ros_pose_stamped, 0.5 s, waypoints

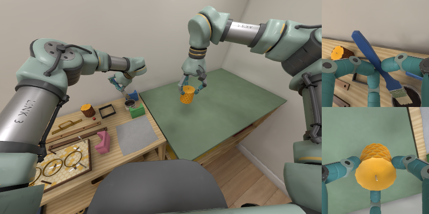R 509 -162 250, 0 0 -100, 49 87 0, 56, tips 0 -34 146, 30 18 146, -34 20 146. L 685 232 176, 36 68 -64, 88 -47 0, 8, tips 0 18 133, 8 -6 131, -4 -6 132. Base. Head -4 45. Camera 109 -6 548, 70 -5 -71, -6 -100 0
right_pose: {position: {x: 0.5089, y: -0.1624, z: 0.2504}, orientation: {x: 0.251, y: 0.968, z: 0.002, w: 0.002}}
right_gripper: {position: 0.0563}
right_thumb: {thumb_x: 0.0000, thumb_y: -0.0337, thumb_z: 0.1463}
right_index: {index_x: 0.0300, index_y: 0.0179, index_z: 0.1460}
right_middle: {middle_x: -0.0345, middle_y: 0.0201, middle_z: 0.1463}
left_pose: {position: {x: 0.6848, y: 0.2324, z: 0.1764}, orientation: {x: -0.776, y: -0.466, z: -0.364, w: 0.220}}
left_gripper: {position: 0.0076}
left_thumb: {thumb_x: 0.0000, thumb_y: 0.0181, thumb_z: 0.1327}
left_index: {index_x: 0.0084, index_y: -0.0060, index_z: 0.1307}
left_middle: {middle_x: -0.0042, middle_y: -0.0056, middle_z: 0.1322}
base: {forward: 0.0000, left: 0.0000, turn_left: 0.000}
head: {pan: -0.065, tilt: 0.786}

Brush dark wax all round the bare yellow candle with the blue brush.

right_pose: {position: {x: 0.5093, y: -0.1618, z: 0.2509}, orientation: {x: 0.249, y: 0.969, z: -0.001, w: 0.000}}
right_gripper: {position: 0.0414}
right_thumb: {thumb_x: 0.0000, thumb_y: -0.0180, thumb_z: 0.1414}
right_index: {index_x: 0.0101, index_y: 0.0075, index_z: 0.1389}
right_middle: {middle_x: -0.0128, middle_y: 0.0078, middle_z: 0.1384}
left_pose: {position: {x: 0.6759, y: 0.2237, z: 0.1262}, orientation: {x: -0.776, y: -0.466, z: -0.363, w: 0.220}}
left_gripper: {position: 0.0000}
left_thumb: {thumb_x: 0.0000, thumb_y: 0.0060, thumb_z: 0.1257}
left_index: {index_x: -0.0026, index_y: 0.0010, index_z: 0.1227}
left_middle: {middle_x: 0.0068, middle_y: 0.0044, middle_z: 0.1212}
base: {forward: -0.0001, left: 0.0002, turn_left: 0.000}
